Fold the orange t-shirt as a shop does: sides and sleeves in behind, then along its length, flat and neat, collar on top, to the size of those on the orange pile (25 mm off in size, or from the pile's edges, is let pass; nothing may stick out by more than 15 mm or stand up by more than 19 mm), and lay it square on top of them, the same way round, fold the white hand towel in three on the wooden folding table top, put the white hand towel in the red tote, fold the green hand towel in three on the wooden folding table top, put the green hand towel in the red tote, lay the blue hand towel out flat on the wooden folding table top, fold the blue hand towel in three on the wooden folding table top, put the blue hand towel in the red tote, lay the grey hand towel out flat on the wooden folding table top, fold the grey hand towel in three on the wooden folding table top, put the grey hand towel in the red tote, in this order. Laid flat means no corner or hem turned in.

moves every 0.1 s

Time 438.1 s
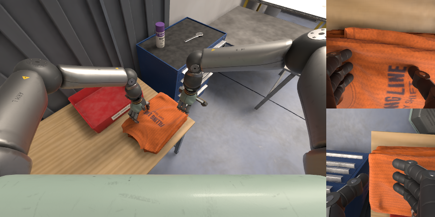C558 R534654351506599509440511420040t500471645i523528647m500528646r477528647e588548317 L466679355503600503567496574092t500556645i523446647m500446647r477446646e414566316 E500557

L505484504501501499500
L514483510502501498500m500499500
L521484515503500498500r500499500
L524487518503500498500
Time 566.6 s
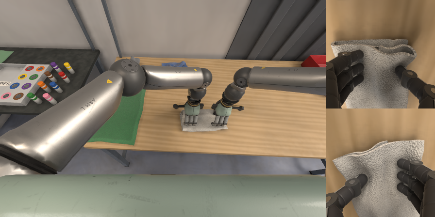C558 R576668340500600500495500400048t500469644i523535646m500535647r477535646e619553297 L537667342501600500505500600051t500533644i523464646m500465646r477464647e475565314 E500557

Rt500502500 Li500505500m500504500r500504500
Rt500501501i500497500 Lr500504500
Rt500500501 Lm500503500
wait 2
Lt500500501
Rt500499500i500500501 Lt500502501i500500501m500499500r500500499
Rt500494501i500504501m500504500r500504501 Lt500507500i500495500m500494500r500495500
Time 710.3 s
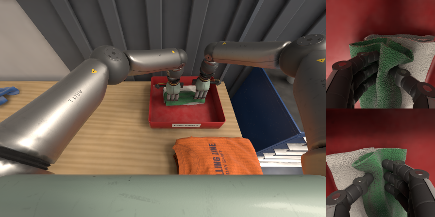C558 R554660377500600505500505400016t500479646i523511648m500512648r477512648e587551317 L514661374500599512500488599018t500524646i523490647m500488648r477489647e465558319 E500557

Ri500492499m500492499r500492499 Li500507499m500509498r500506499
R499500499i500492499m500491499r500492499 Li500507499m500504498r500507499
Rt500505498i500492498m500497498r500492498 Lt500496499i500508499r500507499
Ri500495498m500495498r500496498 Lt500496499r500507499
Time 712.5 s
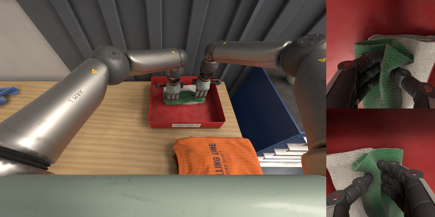C558 R554660376500600505500505400011t500479646i523504647m500507647r477505647e587551317 L514661374500599512500488599014t500525646i523496647m500493647r477496647e465558318 E500557

R499500499
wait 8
R500499499
hold
R499500499
hold
hold
hold
hold
hold
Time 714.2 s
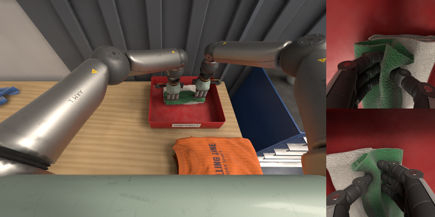C558 R554660376500600505500505400011t500479646i523503647m500507647r477505647e587551317 L514661374500599512500488599014t500525646i523496647m500493647r477496647e465558319 E500557

R499493499 L499494498
R499487498 L499487498
R499482498501500500500 L499481499
R499479497502500500500 L499478498
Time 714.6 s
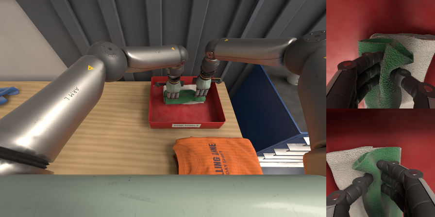C558 R554656376500600505500505400011t500479646i523503647m500507648r477505647e589548316 L514657374500599512500488599014t500524646i523497647m500493647r477496647e463555319 E500557

R499476496502500499500 L499475497
R499476495502500499500 L498474496
R498475494 L497474495
R497475493 L498475494
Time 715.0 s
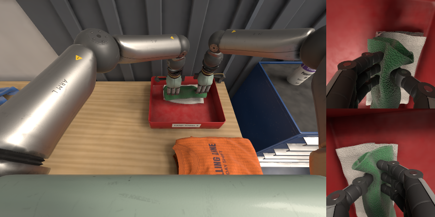C558 R554646374500600508500508400011t500479646i523503647m500507648r477505647e593542314 L514646373500599512500488599014t500524646i523497647m500493647r477496647e460548320 E500557

R497476492 L497476492
R497476491500500500500 L497476491499500500500
R497476490 L496476491
R497476490501500500500 L496476491
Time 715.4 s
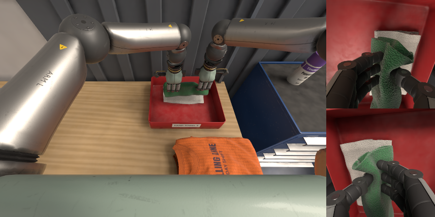C558 R553636371500600508500508400011t500479646i523503647m500507647r477505647e596536312 L513636370500599511500489599014t500524646i523497647m500493647r477496647e455541321 E500557

R497476491 L497476492
R497475491 L497476492e498481498
R497475491 L497476491499500500500e498476496
R497476490e501486496 L496476491e498480496
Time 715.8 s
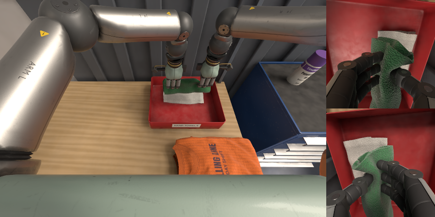C558 R552627368500600509500509400011t500479646i523503647m500507647r477504647e599530309 L512627367500599511500489599014t500524646i523497647m500493647r477496647e452533320 E500557

R496476490e500486496 L496476492e498481496
R496475492e500486496 L496475492499500500500e498479495
R496476492e497483496 L495475492e499481495
R496476493e495480496 L496475493499500500500e499481494
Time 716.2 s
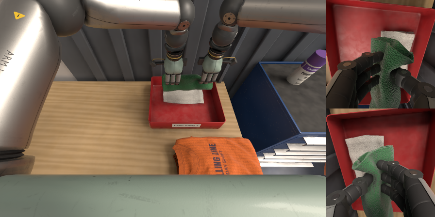C558 R551615364500600509500509400011t500479646i523503647m500507647r477504647e600523307 L511615364500600510500490600014t500524646i523497647m500493647r477496647e450523318 E500557

R495475493499500500500e494481496 L496475494499500500500e500480493
R495474494e493481496 L495476494498500500500e500482493
R496475494499500500500e492480495 L495476494
R495475494499500500500e492482495 L495475494e499483493
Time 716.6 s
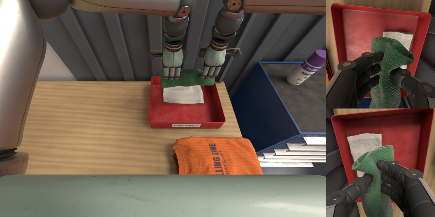C558 R549604362500600508500508400011t500479646i523503647m500507648r477504647e598514304 L509605362500600508500492600013t500524646i523497647m500493647r477496647e449515315 E500557

R495475494499500500500e493485496 L495475493499500500500e500480491
R495475494499500500500e492483495 L495475493e501482491
R496475493499500500500e490481494 L496475494499500500500
R496475493499500500500e491484494 L495476494
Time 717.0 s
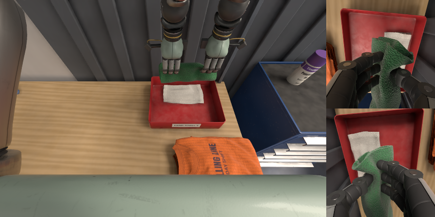C558 R547594360500600507500507400011t500479646i523503647m500507648r477504647e596506301 L508594360500600507500493600013t500524646i523497647m500493648r477496647e448506311 E500557

R496476494499500500500e492487495 L495476494499500500500e501486491
R496478495e490486495 L496478494498500500500e504483489
R496480495499500499500e489484494 L497481495
R497484495e490488496 L497484495
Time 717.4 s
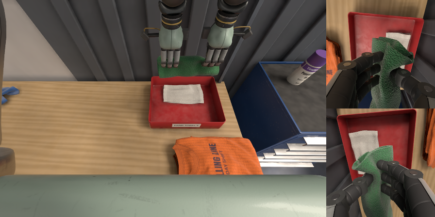C558 R546585358500600505500505400011t500479646i523503647m500507648r477504647e593499297 L506585358500600505500495600013t500524646i523497647m500493648r477496647e448499307 E500557

R498491497499500500500e495495499 L497491497
hold
L499500499
hold
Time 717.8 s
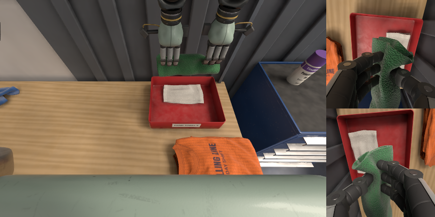C558 R546583358500600505500505400011t500479646i523503647m500508648r477505647e592498297 L506583357500600505500495600013t500524646i523497647m500493648r477496647e448498306 E500557

hold
hold
hold
L499499499
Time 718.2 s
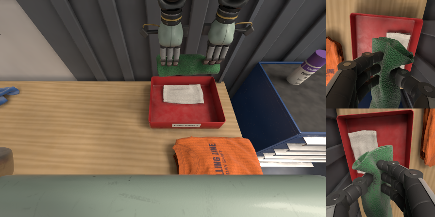C558 R546583357500600504500504400011t500479646i523503647m500508648r477505647e592497296 L506583357500600505500495600013t500524646i523497647m500493648r477496647e447498306 E500557

R499499499
hold
hold
hold
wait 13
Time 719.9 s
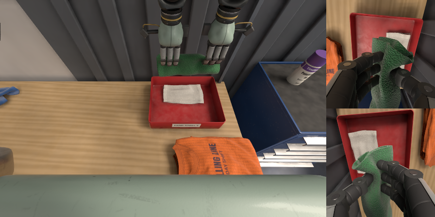C558 R546583357500600504500504400011t500479646i523503647m500508648r477505647e592497296 L506583357500600505500495600013t500524646i523497647m500493648r477496647e448498306 E500557

B498503500
B495508500
B490515500
B486521500
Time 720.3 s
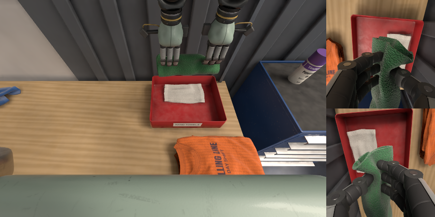C558 R546583357500600504500504400011t500479646i523503647m500508648r477505647e590497295 L506583357500600505500495600013t500524646i523497647m500493648r477496647e445498304 E500557

B483528500
B480533500
B476538500
B473542501
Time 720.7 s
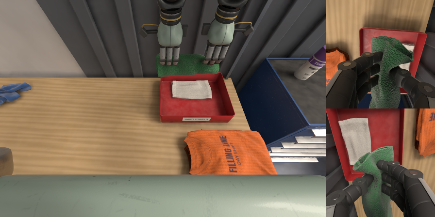C558 R545583357500600504500504400011t500479646i523503647m500508648r477505647e591497296 L506583357500600505500495600013t500524646i523497647m500493648r477496647e447498306 E500557

B471546500
B468550500
B466553500
B464556501
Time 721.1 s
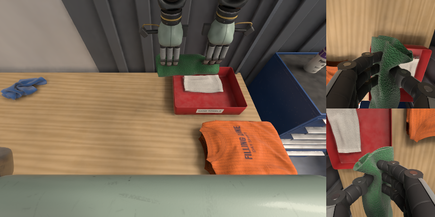C558 R546583357500600504500504400011t500479646i523503647m500508648r477505647e591497296 L506583357500600505500495600013t500524646i523497647m500493648r477496647e447498305 E500557

B463558500
B462560500
B462561500
B462560501
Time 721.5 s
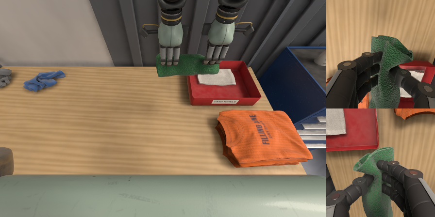C558 R546582357500600505500505400011t500479646i523503647m500508648r477505647e592497296 L506583357500600505500495600013t500524646i523497647m500493648r477496647e448498306 E500557

B462560501
B462559500
B464558500
B465555500
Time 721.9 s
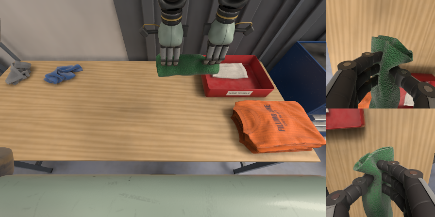C558 R546583357500600504500504400011t500479646i523503647m500508648r477505647e589498295 L506583357500600505500495600013t500524646i523497647m500493648r477496647e445498304 E500557

B467552500
B469548500
B472544500
B475540501
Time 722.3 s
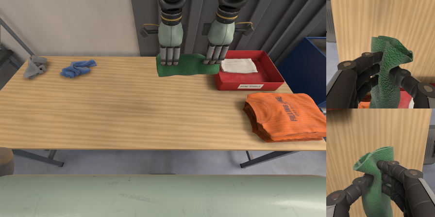C558 R546582358500600505500505400011t500479646i523503647m500508648r477505647e592498297 L506583357500600505500495600013t500524646i523497647m500493648r477496647e448499306 E500557

B478534500
B481529500
B485524500
B489518500
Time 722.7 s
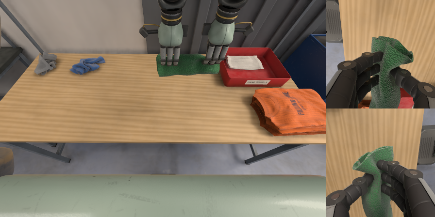C558 R546582358501600505500505400011t500479646i523503647m500508648r477505647e592498297 L506583358500600505500495600013t500524646i523497647m500493648r477496647e448499306 E500557

B493511500
B496506500
hold
hold
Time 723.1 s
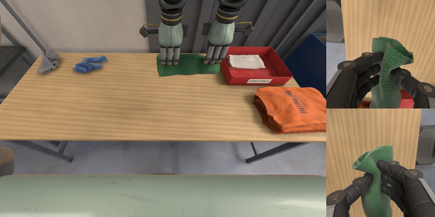C558 R546583358500600504500504400011t500479646i523503647m500508648r477505647e592498297 L506583358500600505500495600013t500524646i523497647m500493648r477496647e448499306 E500557

hold
hold
hold
hold
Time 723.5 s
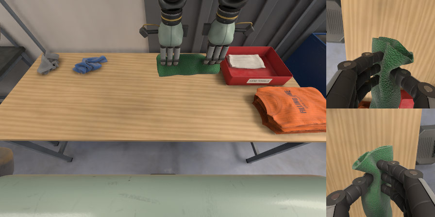C558 R546583357500600504500504400011t500479646i523503647m500508648r477505647e592497296 L506583357500600505500495600013t500524646i523497647m500493648r477496647e448498306 E500557

hold
hold
R495507495 L495507495
R491516490501500500500 L491516490501500500500
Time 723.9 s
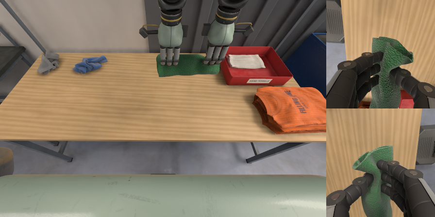C558 R545584357500600504500504400011t500479646i523503647m500508648r477505647e592498297 L505584357500600505500495600013t500524646i523497647m500493648r477496647e446499306 E500557

R487522487502500500500 L487522487502500500500
R485525485503500500500 L486525486502500499500
R485528484503501500500 L484528484502500499500
R484529483 L484529484502500500500
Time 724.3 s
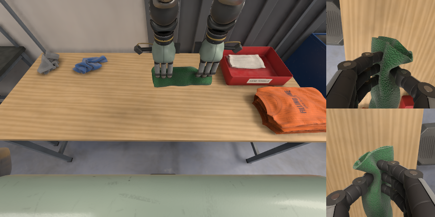C558 R540595351501600508499508400011t500479646i523503647m500508648r477504647e594503299 L500595351500600508500492600013t500524646i523497647m500493648r477496647e437503309 E500557

R484530483502500501500 L485529484502500500500
R484530483503500501500e495512510 L485530484502501500500
R485530483e492511511 L484530483502501500500
R484530483502500500500 L484530483502500500500
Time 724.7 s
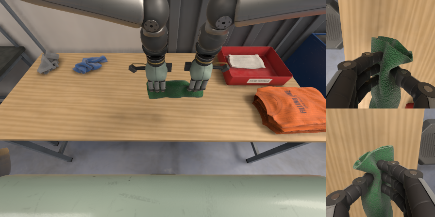C558 R533609345500599511499511401011t500479646i523503647m500508648r477504647e593508303 L493609345500599511501489599013t500524646i523497647m500493647r477496647e429508312 E500557

R485531483503500500500 L485530483502500500500e488514505
R487530483503501500500 L487530484503500500500e491512504
R490531483503501500500 L490531484503500500500
R493531483504500500500 L493531483504500500500
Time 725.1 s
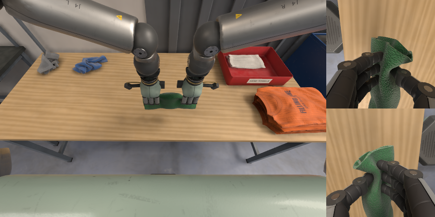C558 R528623338501599515498515401011t500479646i523503647m500508648r477504646e589514309 L488622338500599515501485599013t500524646i523497646m500493647r477496647e425514314 E500557

R496532483505500501500 L495532482505500500500
R497533483505500501500 L497533482505500499500
R499534483505500500500e489520511 L499534483505500499500
R500534484505500500500 L500533485505500500500
